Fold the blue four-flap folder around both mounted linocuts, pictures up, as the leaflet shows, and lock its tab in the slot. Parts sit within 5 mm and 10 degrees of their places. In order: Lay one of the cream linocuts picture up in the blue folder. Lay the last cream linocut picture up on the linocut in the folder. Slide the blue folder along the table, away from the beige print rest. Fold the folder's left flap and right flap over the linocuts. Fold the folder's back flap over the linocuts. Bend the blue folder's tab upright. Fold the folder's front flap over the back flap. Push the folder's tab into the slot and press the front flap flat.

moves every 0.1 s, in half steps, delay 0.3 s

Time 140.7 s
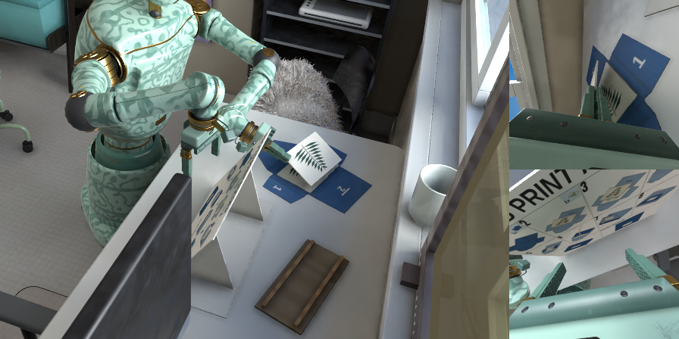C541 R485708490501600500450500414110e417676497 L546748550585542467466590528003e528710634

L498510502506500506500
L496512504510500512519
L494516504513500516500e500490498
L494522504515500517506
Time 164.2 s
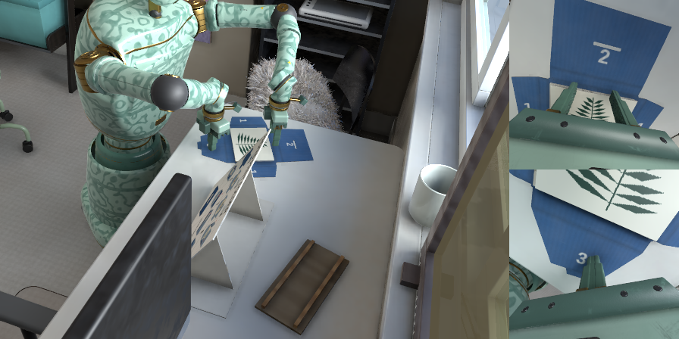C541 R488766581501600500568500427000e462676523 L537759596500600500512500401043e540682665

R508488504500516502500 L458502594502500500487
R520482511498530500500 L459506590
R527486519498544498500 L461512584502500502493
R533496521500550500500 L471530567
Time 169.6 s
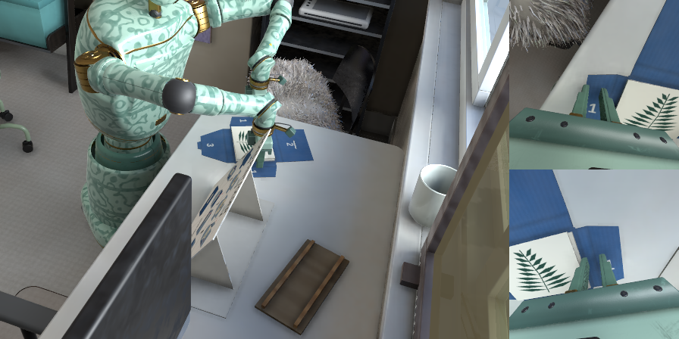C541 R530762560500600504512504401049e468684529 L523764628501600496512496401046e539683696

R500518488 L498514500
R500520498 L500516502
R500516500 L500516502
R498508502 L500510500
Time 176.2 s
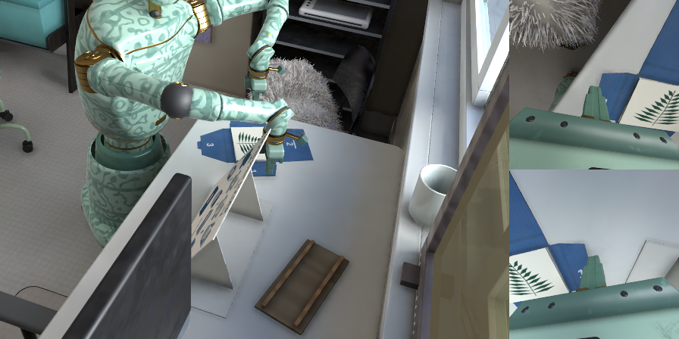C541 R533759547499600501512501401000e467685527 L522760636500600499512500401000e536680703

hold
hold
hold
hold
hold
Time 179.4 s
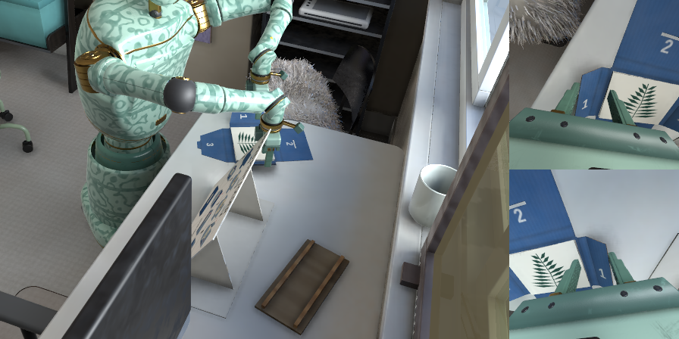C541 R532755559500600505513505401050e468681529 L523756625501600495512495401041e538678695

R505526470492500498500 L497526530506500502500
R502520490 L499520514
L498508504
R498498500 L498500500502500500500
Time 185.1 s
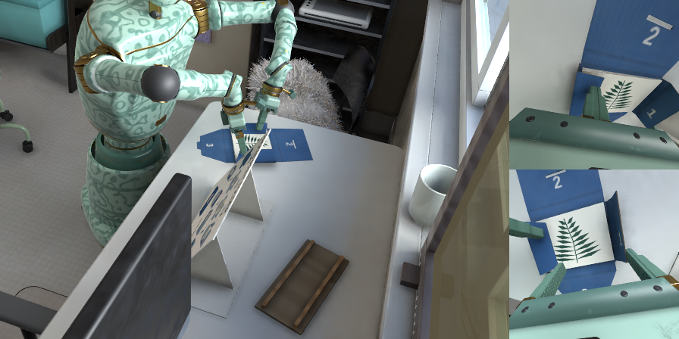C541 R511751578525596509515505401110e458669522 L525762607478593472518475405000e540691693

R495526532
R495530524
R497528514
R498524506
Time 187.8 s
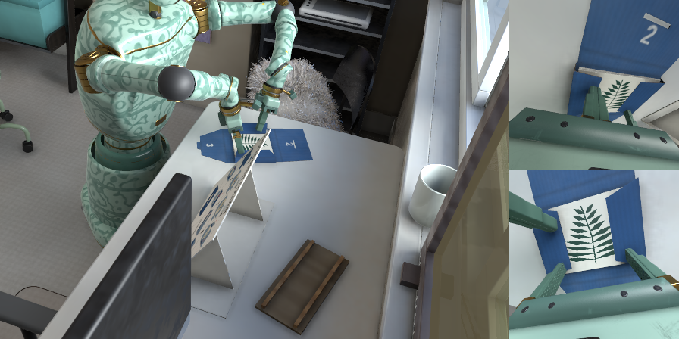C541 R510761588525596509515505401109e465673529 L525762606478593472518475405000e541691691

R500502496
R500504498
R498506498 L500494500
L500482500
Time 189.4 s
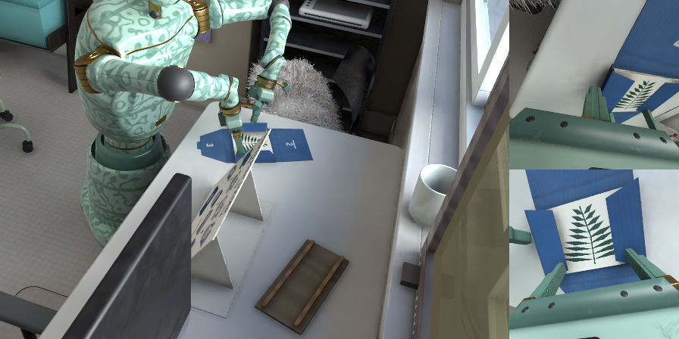C541 R510761588525596508515505401109e465673529 L521763618478593471519475405000e537691704

hold
hold
hold
hold
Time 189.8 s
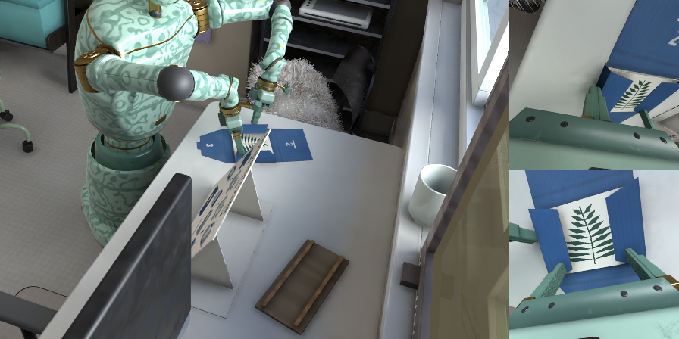C541 R510761588525596508515505401109e465673529 L521763616479593472519475405000e538691701

L500498498
L500498496
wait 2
R498508500496502500500 L498500504
R500510500492504500500 L498500508
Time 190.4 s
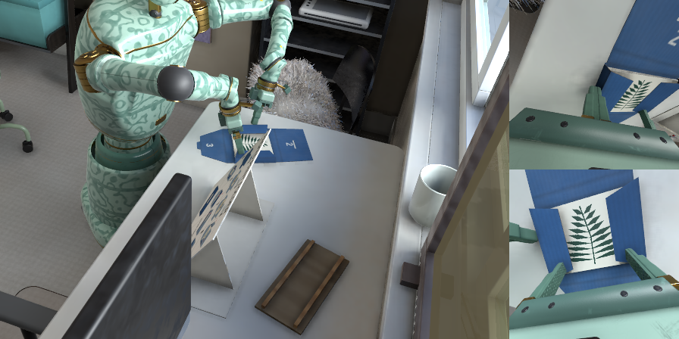C541 R510761588525596508515504401109e465673529 L521763616479593472519475405000e538691701

R500510500494504500500
R498510500 L500498504
L498488506
L498476512
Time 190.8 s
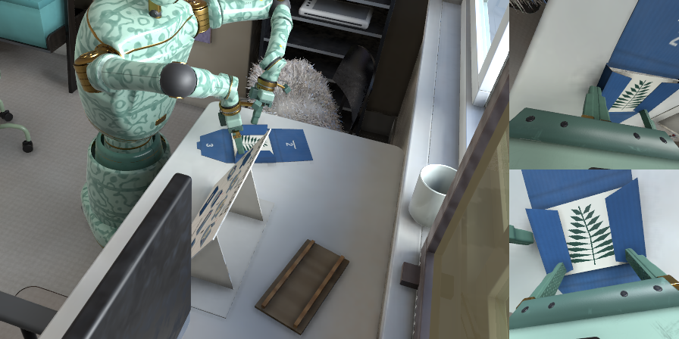C541 R510761588526597503513499401110e467672532 L521763617479593471519475405000e538691702

L510466512
L522464505500506500517
L538474493500532492500
L549486484499562484525
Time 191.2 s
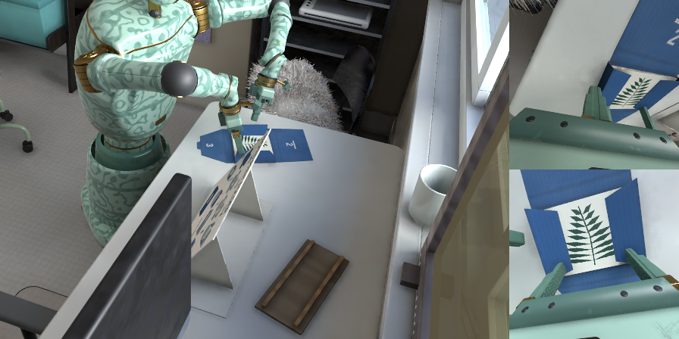C541 R510762588526596503513499401110e467672532 L521759619479593471519475405000e536689705

L553494480501578482500
L555496480501582482516
L555498480501582480500
L555504480501580480517
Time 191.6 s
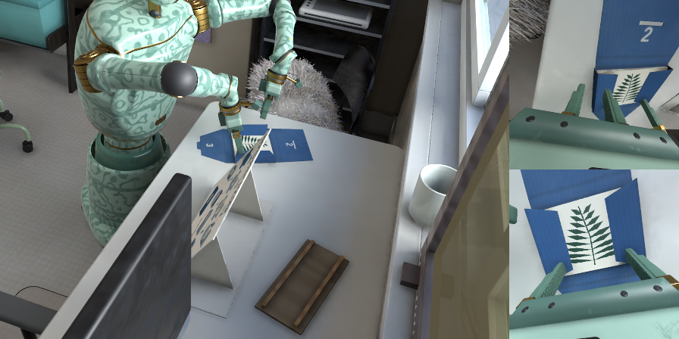C541 R510762588526596503513499401110e467672532 L531755616478595480481475405034e539688699

L557506480501580478500
L559510480501580478517
L559514480499580478500e506512454
L557520480499576480506
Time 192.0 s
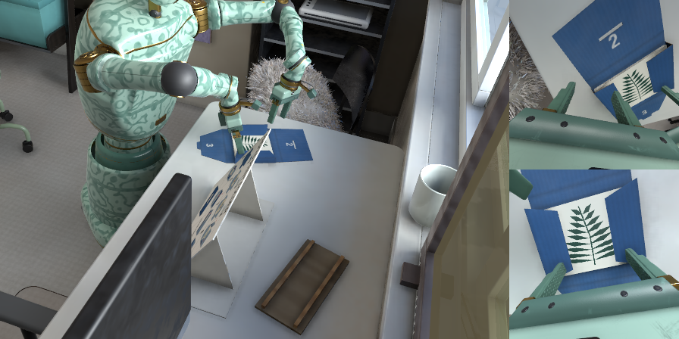C541 R510762588526596503513499401110e467672532 L543755612483598493427483433067e541690687

L545538484501558484500
L530554491502536488500
L514546495500518494500
L504526498
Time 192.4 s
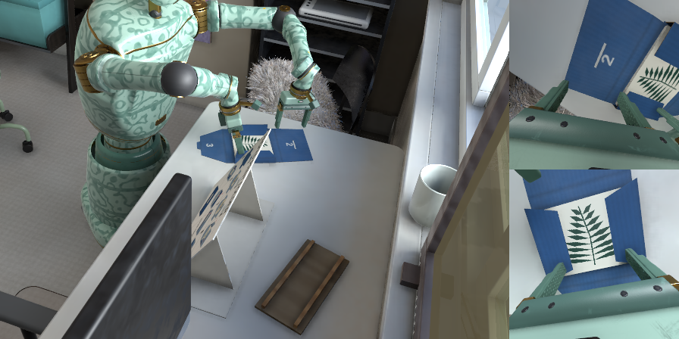C541 R510762588526596503513499401109e467672532 L555760608494600499402494479090e542694678

L502510500
hold
hold
hold
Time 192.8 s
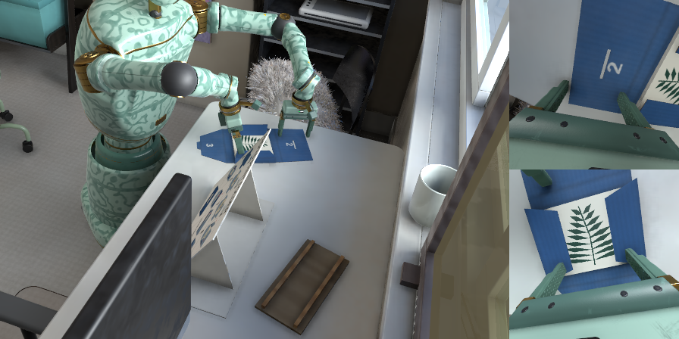C541 R510762588526596503513499401109e467672532 L556766607497600500401497488090e542698677

hold
L494504498500500500500
L488502494
L488500494
L492498496
L494492496
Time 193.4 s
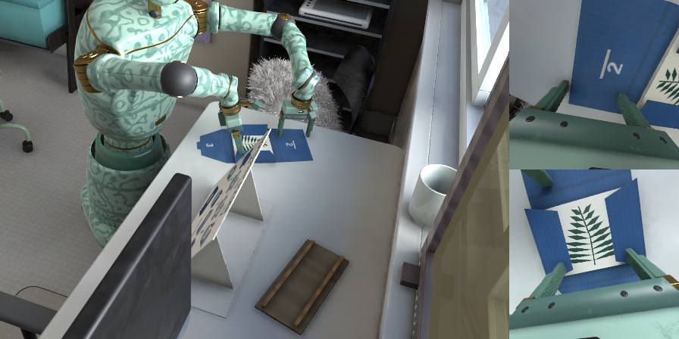C541 R510762588526596503513499401109e467672532 L556766607498600500401498488091e542698677

L494486498
L502488498
L508496500
L508506502
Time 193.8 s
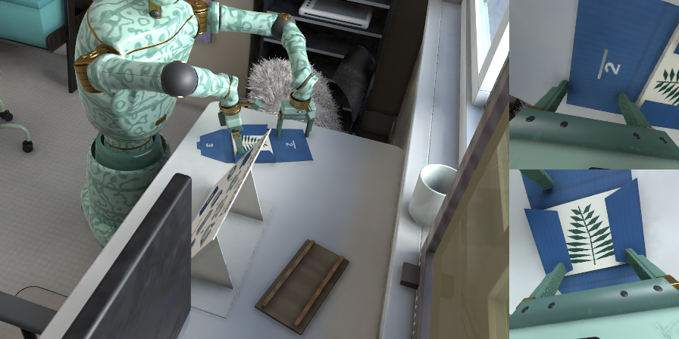C541 R510762588526597503513499401109e467672532 L555765606498600500401498487091e542697677

L502514502
L494510498
L486502499
L486492499
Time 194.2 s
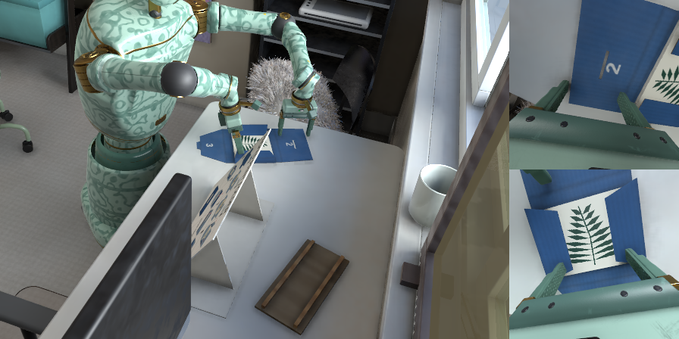C541 R510762588526597503513499401109e467672532 L556765606497600500401497488090e542698677

L490480498
L488462496500502498500
L482448497500502494500
L476442495500500492500
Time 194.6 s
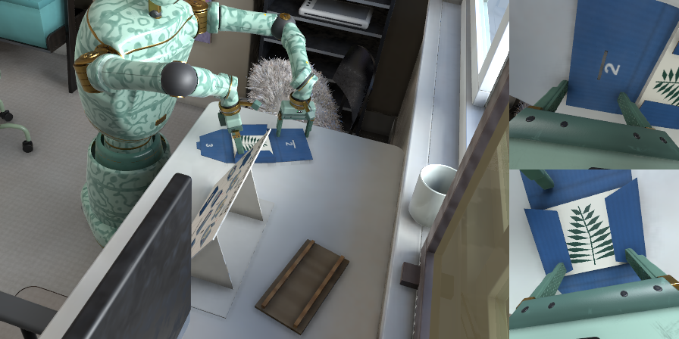C541 R510762588526597503514499401109e467672532 L555765606498600500401498487091e542697677

L470444493502500490500
L466454493501500486500
L472460495501494484487
L510460500497460486500
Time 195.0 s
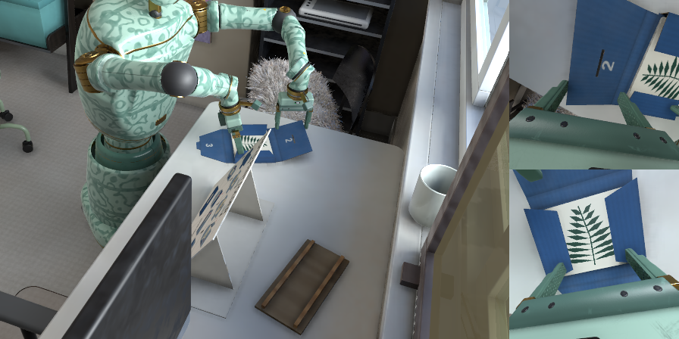C541 R510762588526597503513499401109e467672532 L552754606504600500401504487091e542689678

L554464506491420486460
L578494511485398487461
L582524511484392489460
L568544509482394491461
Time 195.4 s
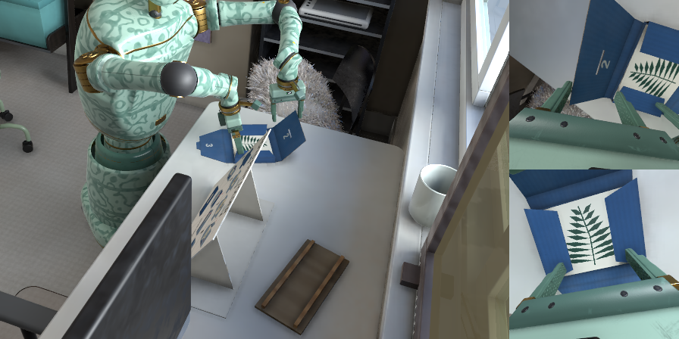C541 R510762588526597503513499401109e467672532 L551746605515599501406515468064e541682677

L552550506480394491500
L534552505478396491500
L520552503478404491500
L508548502486440493500
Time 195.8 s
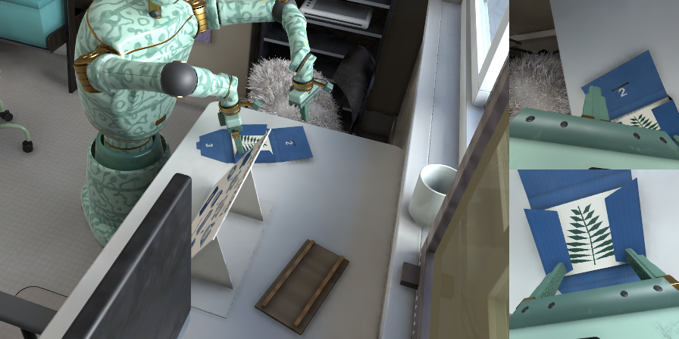C541 R510762588526597503513499401109e467672532 L567751608521598503458512410000e541683676

L500542500496478494500
L498528500
hold
hold
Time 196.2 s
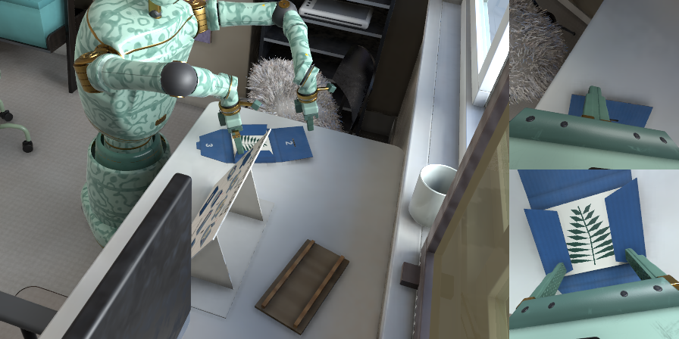C541 R510762588526597503513499401109e467672532 L571761608524597503512500401000e542686674

hold
hold
L494506498
L488512496
L488510496
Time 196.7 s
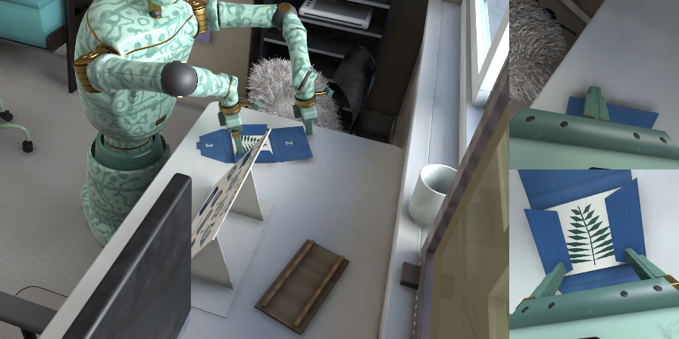C541 R510762588526597503513499401109e467672532 L570764608525597504512500401000e542687674

L490502498
L486480497498500504500
L480458495498500510500
L468440493497502518500
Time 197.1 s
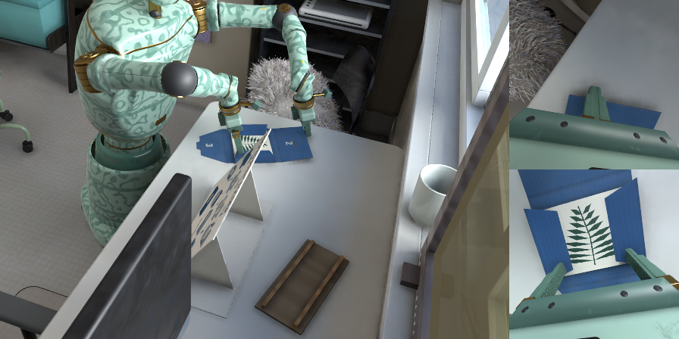C541 R510762588525597503514499401109e467672532 L569765608526596504513500401000e542688673

L458432492495502528500
L450436490493500534500
L448444490493496538500
L444452492494488540500
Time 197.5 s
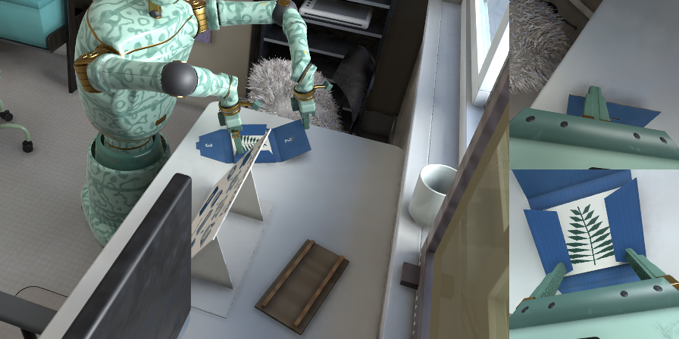C541 R510762588525597503513499401109e467672532 L564754607515599502512500401000e541682676

L442458492492478538500
L438464492492474538500
L438472492490474538500
L440488492487474537500e499504528
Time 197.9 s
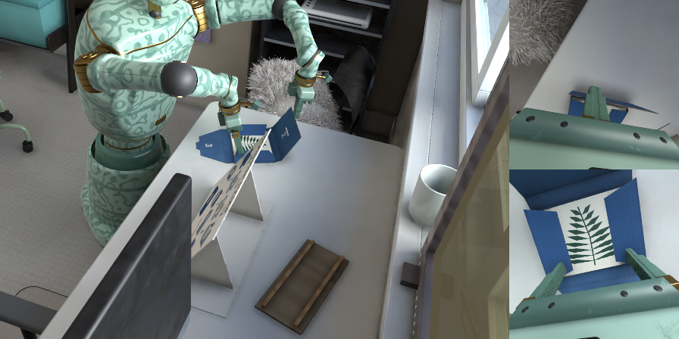C541 R510762588525597503513500401109e467672532 L553744606489599497521499402000e540678677

L442504492487474533500
L444522494489480526500
L450536494491484520500
L460544496495490516500
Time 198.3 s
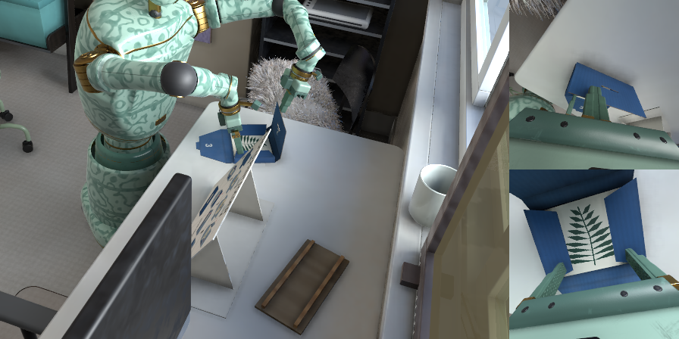C541 R510762588526597503513499401109e467672532 L540741604466593484540499408000e540679683

L468548495496492510500
L480550497
L488548498498498502500
L492536500
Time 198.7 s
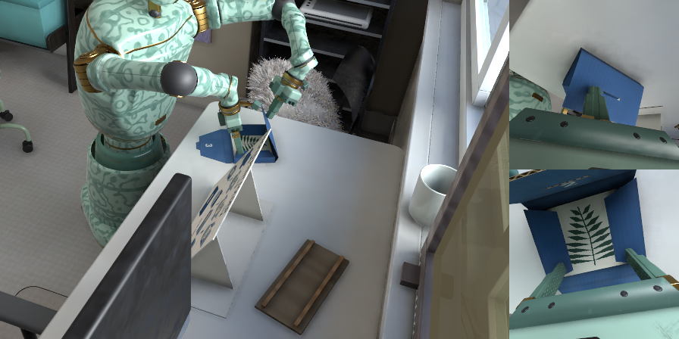C541 R510762588525597503513499401109e467672532 L530749603457587477548500412000e541686686

L494524500
L496512500
hold
hold
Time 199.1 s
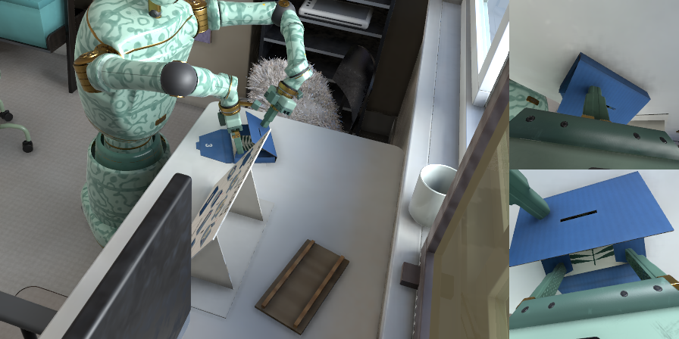C541 R510762588526597503513499401109e467672532 L528757603456586475549500413000e541690686

L494500500
L490500498
L490502498
L492504498
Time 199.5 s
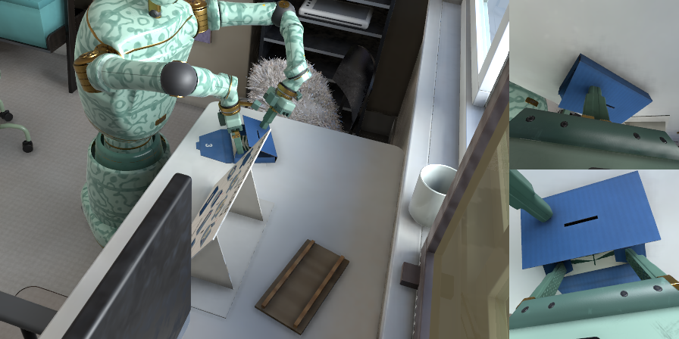C541 R510762588526597503513500401109e467672532 L527757603456586475549500413000e541690686

R502498500 L492506498
R498488498 L492508498
R478480499 L492508498
R456474500500494500496 L494508500
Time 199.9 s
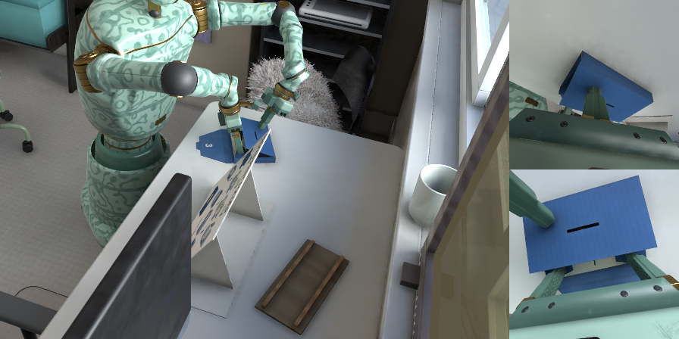C541 R510761588525597503513500401109e467671532 L526758603456587475549500413000e541690686

R456480500496474502500 L498508500
R466486497492452504491 L500510500
R472490497490442506500 L500508500
R472490497490440506495 L502504502
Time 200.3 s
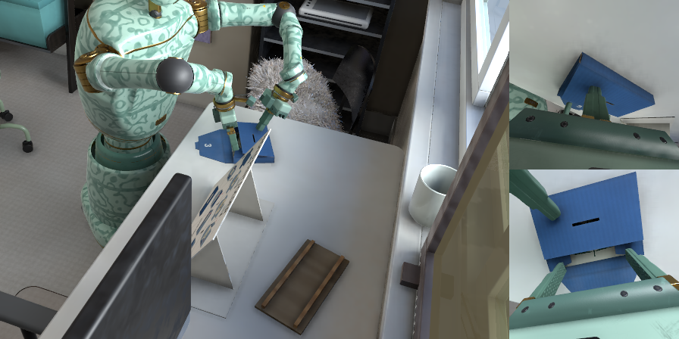C541 R503757588525597504521499402105e463668529 L525760603456586475549500413000e542691686

R470492497490440506500
R472494497490440506497
R472496497490440506500
R472496497490440506500
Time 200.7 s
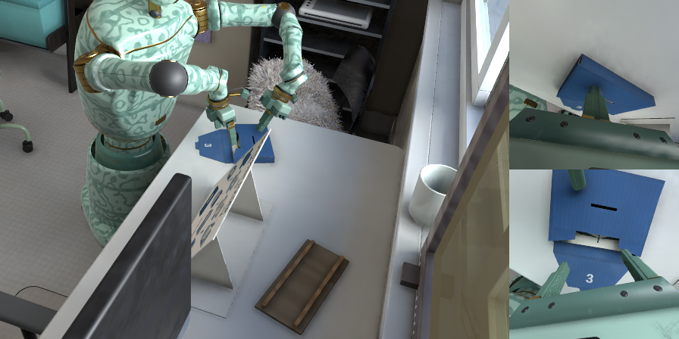C541 R497755587519598507560494420096e461668525 L525760603456586475549500413000e542692686

R472500497490440506500
R472504497490440506500
R472508495490440506500
R472512495490440506497
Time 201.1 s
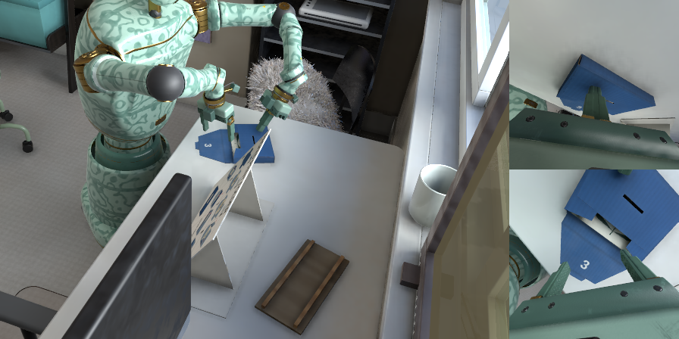C541 R491755586511599506589493455093e460670523 L525760603456586475549500413000e542692686

R472514495490440506500
R474518495492444506500
R482534499494464504500
R494548498 L500504500
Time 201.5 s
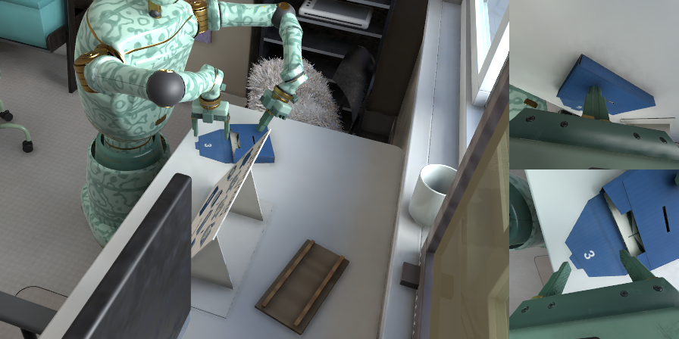C541 R485757585505600502600495498090e460674522 L525760603456586475549500413000e542692686

R500540500
R500524500
hold
hold
